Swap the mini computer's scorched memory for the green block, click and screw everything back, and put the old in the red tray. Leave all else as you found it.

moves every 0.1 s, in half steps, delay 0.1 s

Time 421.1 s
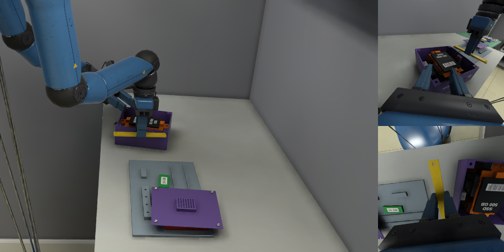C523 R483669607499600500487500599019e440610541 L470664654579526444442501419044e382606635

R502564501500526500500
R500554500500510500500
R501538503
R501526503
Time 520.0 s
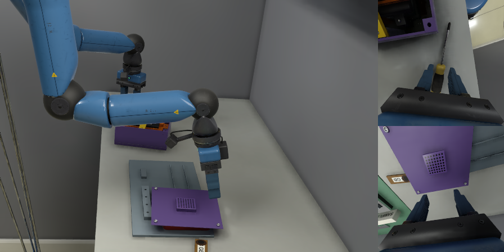C523 R536662525524597501495500600062e442611524 L467675683500600500408500538038e403596638

hold
hold
hold
R479508499
R456516499
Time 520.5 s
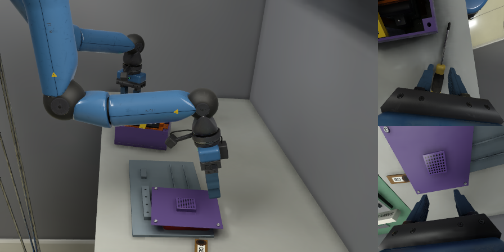C523 R535662525524597501495500600062e442611525 L467675683500600500408500538038e403596638

R438520498
R435524496501498498500
R448534497
R468540499
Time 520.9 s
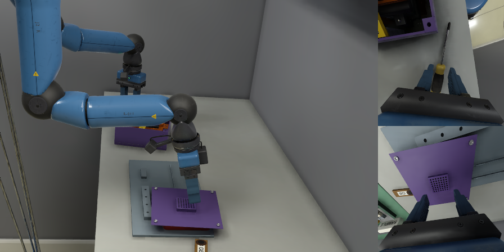C523 R522667524524597502494500600062e430612525 L467675683500600500408500538038e403596638

R486536501
R497528501
R502514501
hold
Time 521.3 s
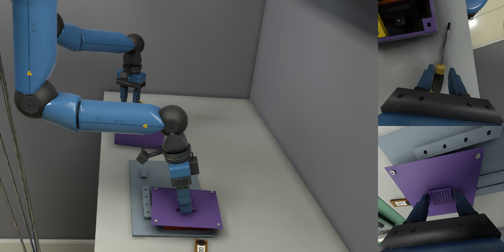C523 R519675524524597502494500600062e425612525 L467675683500600500408500538038e403596638

hold
R498500499500500500460
R498500499500500500460
R501500498500500500460
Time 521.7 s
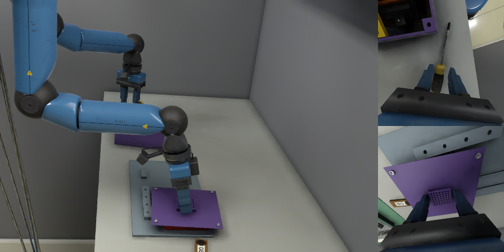C523 R519675524524597502494500600062e426612525 L467675683500600500408500538038e403596638

hold
R500500500500500500460
R500500500500500500490
R500500500500500500490
R500500500500500500490
hold
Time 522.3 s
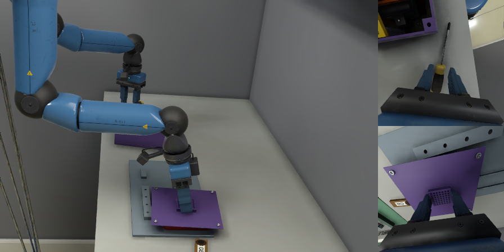C523 R520675524524597502494500600050e426612525 L467675683500600500408500538038e403596638

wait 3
R499482502 L483488490498502492500
R499464502 L462474477496506484500
R499452502 L443464466496510476500
R495450504 L433456460494512471500
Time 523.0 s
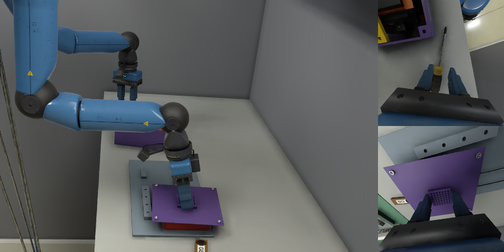C523 R520671525524597502494500600050e425612525 L463673680506600499409506540038e396601634

R492458516 L426452456496514467500
R490470529 L423448454500514465500
R488484544 L423446454505516465500
R484494553501502503500 L426448456506518466500
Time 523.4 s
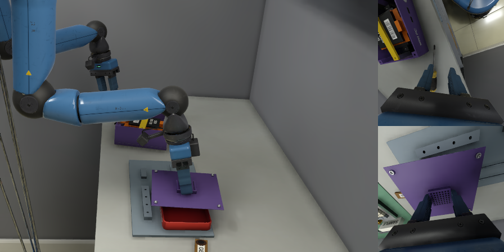C523 R518662528524597502494500600050e424612524 L448662671529595495417528548038e373611619

R482500557 L440456464508516472500
R482500557501502503500 L455468473506512478500
R481500559 L474482485503506488500
R483498560501500503500 L491494495502502497500
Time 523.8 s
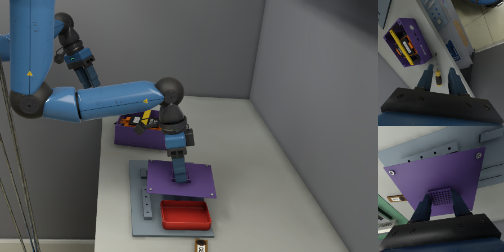C523 R514662540523597501495500600050e423612523 L435652663549587496431541559038e358612603

R483498560501500503500
R484500558501502503500
R482500557501502503500
R482498557
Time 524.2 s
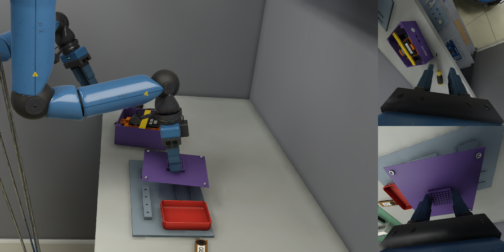C523 R511662553521598501496500600050e424612523 L434652663550587496432542560038e357611602

R482498557501502503500
R482498557
R481498559
R481498559500502500500
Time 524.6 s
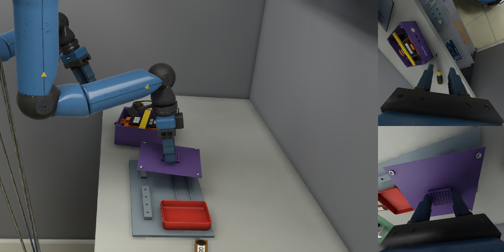C523 R507662566519598500498500600050e428612524 L434652663550587496432542560038e357611602

R482498557
R482498557
R482498557500502500500
R482498557
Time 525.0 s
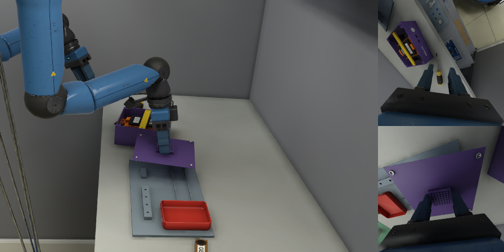C523 R503662579519598500499500600050e431612526 L434652663550587496432542560038e357611602

R482500557500502500500
R484498558500502500500
R484498558500502500500
R482498557
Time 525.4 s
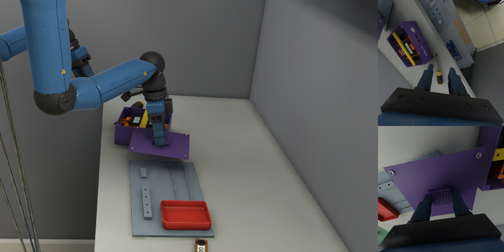C523 R499662592520598499501501600050e435611532 L434652663550587496432542560038e357611602

R482498557500502500500
R482498557499502497500
R482498557
R482498557501502498500
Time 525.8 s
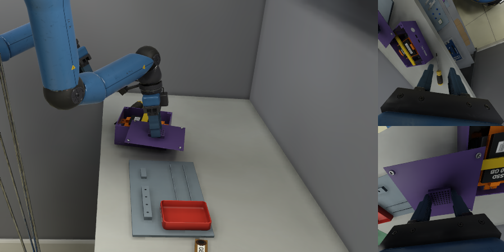C523 R495662604521598498502502600050e439610539 L434652663550587496432542560038e357611602

R484498558501502498500
R484498558501502498500
R484496558502502497500
R482496557502502497500
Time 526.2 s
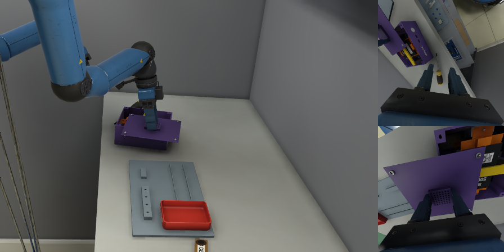C523 R491663617522598498504501600050e441608548 L434652663550587496432542560038e357611602

R482498557
R482498557501502498500
R484498553
R484498549
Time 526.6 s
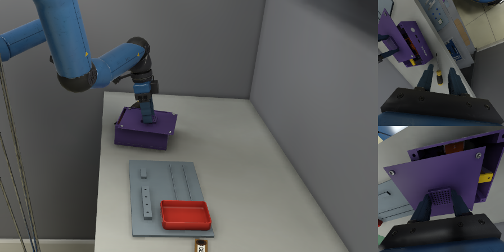C523 R487662630524597498506501600050e443605557 L434652663550587496432542560038e357611602

R488498539
R489496533
R493496519
hold
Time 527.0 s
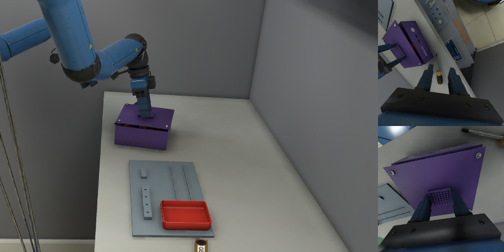C523 R485662639524597498506500600050e444601565 L434652663550587496432542560038e357611602

R500498500
hold
hold
hold
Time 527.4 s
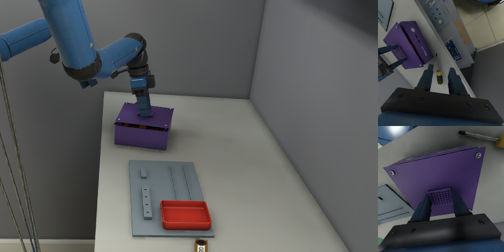C523 R484662640524597498506500600050e444601566 L434652663550587496432542560038e357611602

hold
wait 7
R498500496501498498500
R496502495
R498504496
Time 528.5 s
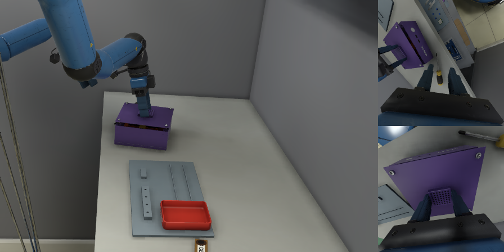C523 R484662640524597499505500600050e443601565 L434652663550587496432542560038e357611602

R500504500
R500502500
hold
hold
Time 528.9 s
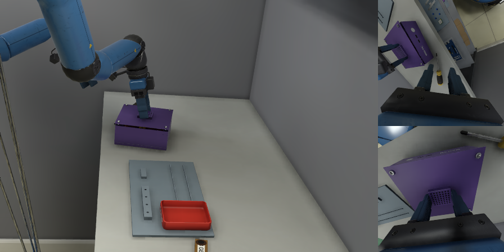C523 R484664640525597499505500600050e443601565 L434652663550587496432542560038e357611602

hold
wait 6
R500502500
R500504500
hold
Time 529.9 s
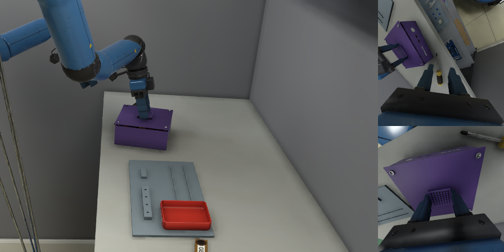C523 R484664640525597499505500600050e443601565 L434652663550587496432542560038e357611602

hold
hold
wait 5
R498500499 L517512510496496507500
R498502499 L538526523492490516500
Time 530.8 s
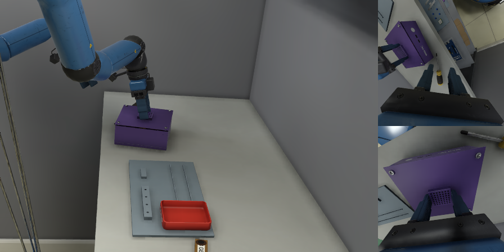C523 R484664640525597499505500600050e443601565 L434652663550587496432542560038e357611602

R500504500 L558540532491486527500
R502504501 L570550540492484533500
R502504501 L575554545495484535500
R500504500 L573552546498484534500
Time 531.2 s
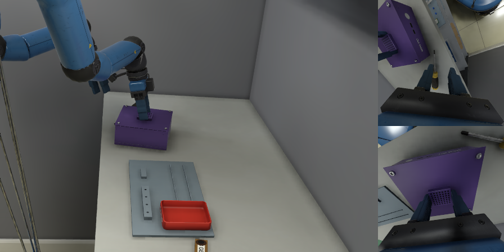C523 R484665640524597499505500600050e443601565 L445660669534594495420532550038e369611616

L569546541502486532500
L563542538505488531500
L552536534506490525500
L540528526506492518500
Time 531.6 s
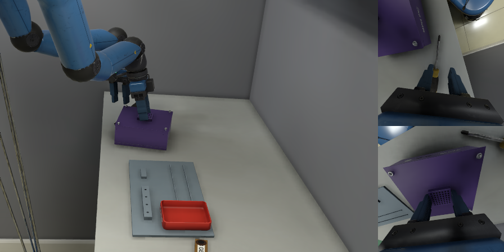C523 R484665640525597499505500600050e443601565 L461671679509600497409510541038e392603632

L524516514503496511500
L509504505
hold
hold
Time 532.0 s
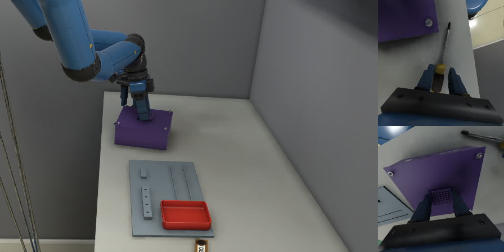C523 R484665640525597499505500600050e443601565 L467675683500600500407500538038e404596638

L498500499
hold
hold
hold
R500500500 L500516500502500501500
